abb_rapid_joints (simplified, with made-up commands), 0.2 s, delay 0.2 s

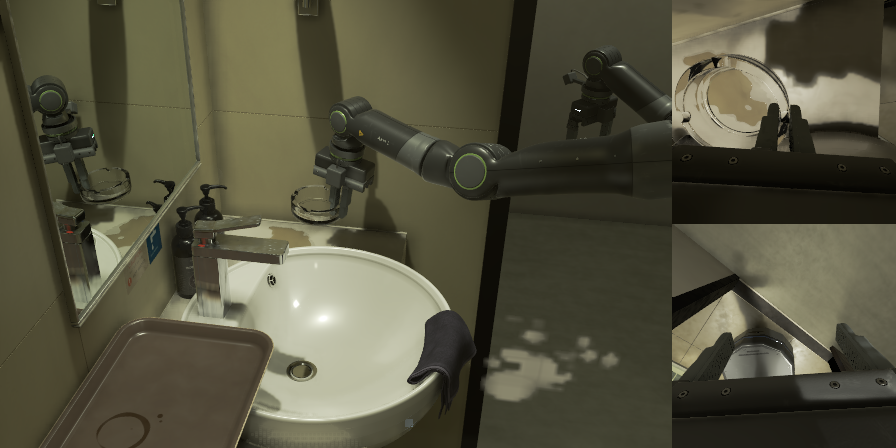R joints 48 11 68 13 -115 8, 641 -234 923, 0 0 -100, 0 -100 0, 110. L joints 61 30 32 20 -89 -75, 714 436 936, 11 6 -99, -89 -44 -13, 10. Torso joints 742. Camera -376 1195 1704, 70 -49 -52, -57 -82 0
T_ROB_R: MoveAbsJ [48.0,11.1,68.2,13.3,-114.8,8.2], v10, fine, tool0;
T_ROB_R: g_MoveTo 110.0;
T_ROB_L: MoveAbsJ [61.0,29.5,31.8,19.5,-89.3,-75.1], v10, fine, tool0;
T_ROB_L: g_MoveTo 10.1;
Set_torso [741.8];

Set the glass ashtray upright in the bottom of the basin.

T_ROB_R: MoveAbsJ [47.9,11.1,68.4,13.3,-114.9,8.2], v10, fine, tool0;
T_ROB_L: MoveAbsJ [54.7,34.2,46.7,25.6,-104.2,-62.6], v300, fine, tool0;
T_ROB_L: g_MoveTo 7.3;
